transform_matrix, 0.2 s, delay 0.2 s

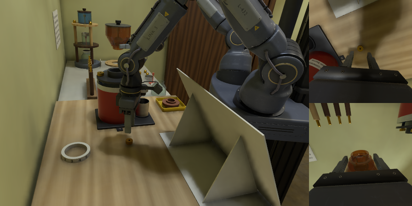R 620 -246 262, 82 57 0, -57 82 0, 79. L 492 192 75, 0 0 -100, 8 100 0, 41. Base. Camera 406 836 470, 1 -91 -42, -100 -5 7
right matrix: 0.001 -0.566 0.825 0.620 0.000 0.825 0.566 -0.246 -1.000 -0.001 0.001 0.262; gripper: 0.079
left matrix: -0.996 0.084 -0.002 0.492 0.084 0.996 0.002 0.192 0.002 0.002 -1.000 0.075; gripper: 0.041
base: 0.000 0.000 0.000

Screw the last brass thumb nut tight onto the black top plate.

right matrix: 0.002 -0.566 0.824 0.620 0.001 0.824 0.566 -0.246 -1.000 0.000 0.002 0.262; gripper: 0.077
left matrix: -0.997 0.082 0.000 0.492 0.082 0.997 0.002 0.192 0.000 0.002 -1.000 0.054
